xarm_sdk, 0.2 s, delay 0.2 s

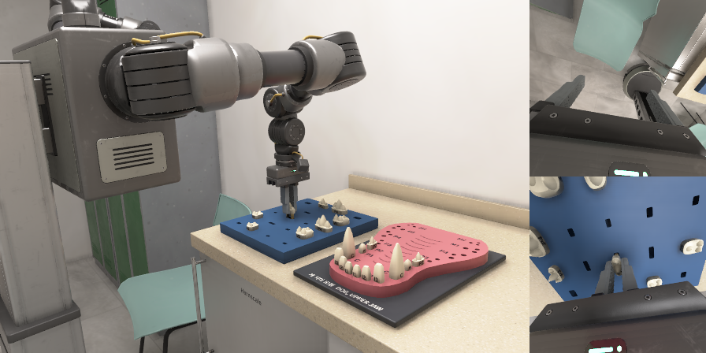R 504 -67 55, 0 0 -100, -100 6 0, 14. L 414 457 268, 0 0 -100, 0 -100 0, 110. Base. Camera -233 -853 400, 62 75 -23, 76 -65 -5
right.set_servo_cartesian([504.3, -67.3, 55.4, -179.7, 0.1, -93.7])
right.set_gripper_position(108)
left.set_servo_cartesian([413.8, 457.2, 267.9, -180.0, 0.0, -0.1])
left.set_gripper_position(850)
base.move(0.0, 0.0, 0.0)

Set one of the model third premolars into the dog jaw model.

right.set_servo_cartesian([503.1, -103.5, 101.0, -180.1, -0.1, -84.4])
right.set_gripper_position(0)
left.set_servo_cartesian([413.5, 457.1, 268.0, -180.0, 0.0, -0.1])
